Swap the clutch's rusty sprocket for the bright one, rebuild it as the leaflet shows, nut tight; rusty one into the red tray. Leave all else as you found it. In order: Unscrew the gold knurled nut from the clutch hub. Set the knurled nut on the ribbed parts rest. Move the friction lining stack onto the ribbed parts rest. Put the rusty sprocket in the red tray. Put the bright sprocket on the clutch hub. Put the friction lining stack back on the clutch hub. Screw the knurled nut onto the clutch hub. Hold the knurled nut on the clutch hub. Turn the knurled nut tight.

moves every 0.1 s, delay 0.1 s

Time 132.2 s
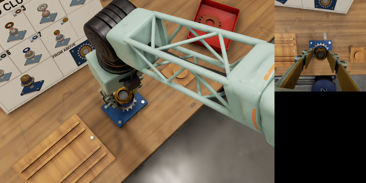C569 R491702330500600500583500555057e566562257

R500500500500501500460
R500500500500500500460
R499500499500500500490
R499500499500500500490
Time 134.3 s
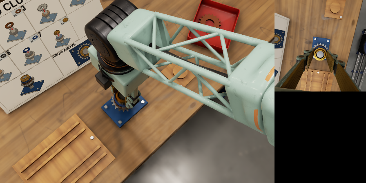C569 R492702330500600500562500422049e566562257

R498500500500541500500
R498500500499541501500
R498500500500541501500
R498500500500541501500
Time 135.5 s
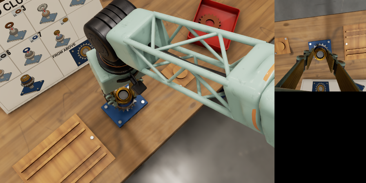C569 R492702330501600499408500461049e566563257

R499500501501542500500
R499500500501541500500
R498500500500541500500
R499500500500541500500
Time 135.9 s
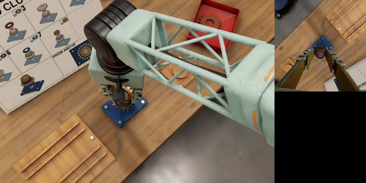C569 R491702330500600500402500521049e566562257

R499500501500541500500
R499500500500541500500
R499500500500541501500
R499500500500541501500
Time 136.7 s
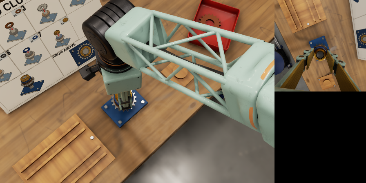C569 R491702330500600499486501599050e566563257

R500500500499536500500
R500500500500534500500
R501500500501523500500
hold
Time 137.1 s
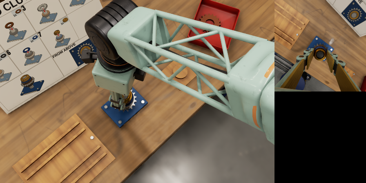C569 R491702330500600500538501592049e566562257

hold
R500500499500506500500
R500500499500509501500
hold
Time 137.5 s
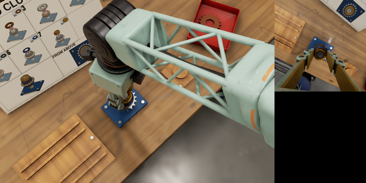C569 R491702330500600500546500589049e566563257

R500500500499504500500
hold
hold
R500500499500502501521
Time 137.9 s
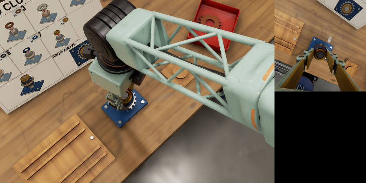C569 R491702330501600500550500587049e566563257

hold
hold
hold
hold
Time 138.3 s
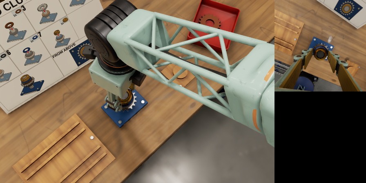C569 R491702330500600500551500586068e566562257

hold
hold
hold
R500494500
R500489500
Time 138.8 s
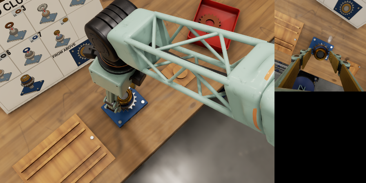C569 R491702330500600499552501586070e566562257

R500485500
R499486500501500501503
R499486500504498506500
R500486500506497511505
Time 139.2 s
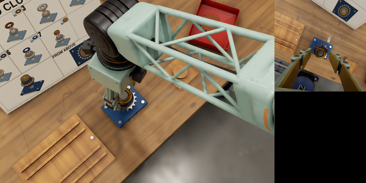C569 R491696330498600501551500586073e567559256

R501485500508497514500
R500486500508497515500
R501486499508496516500
R502486499507496516504
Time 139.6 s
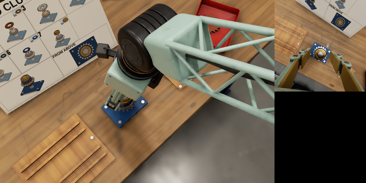C569 R491690330478597512547500588075e577545250

R503487499506497514500
R502488498506497513500
R502491499505497511500
R503493499503498509500
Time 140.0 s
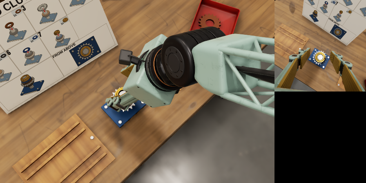C569 R491685329459589520542500591079e586535246

R502494499502498508500
R501495498502498507500
R502494499503498507500
R502496499502498507500
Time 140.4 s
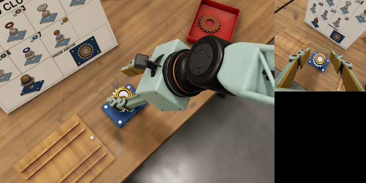C569 R492683328449583522540500592079e591531245

R502495499502498507500
R501495498502498507500
R502495497503498507500
R502494498503499507500
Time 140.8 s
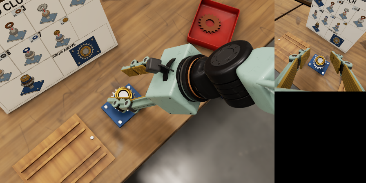C569 R493681328440577524538500593079e594530245

R503494498503498508500
R504495496503497510500
R504494498503498510500
R502496499502499506500
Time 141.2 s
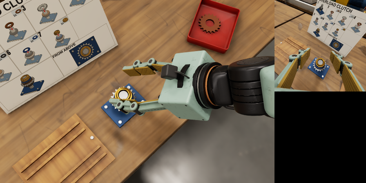C569 R495678326431567526536500593079e597529246

R500500500501499502500
hold
R500501500
hold
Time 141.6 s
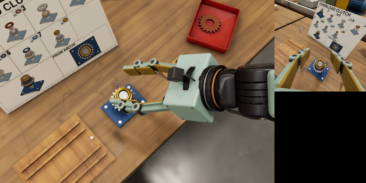C569 R495678326428564527535500594079e598529247

hold
hold
hold
hold
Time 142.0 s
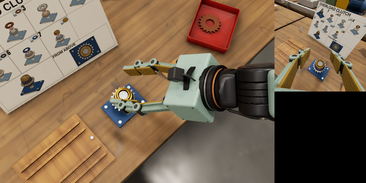C569 R495678326428564526535500594079e598529247

hold
hold
hold
hold
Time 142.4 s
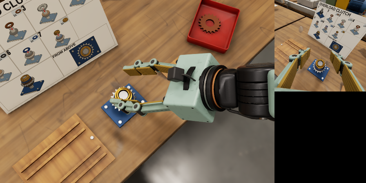C569 R495678326428564526535500594079e598529247

done
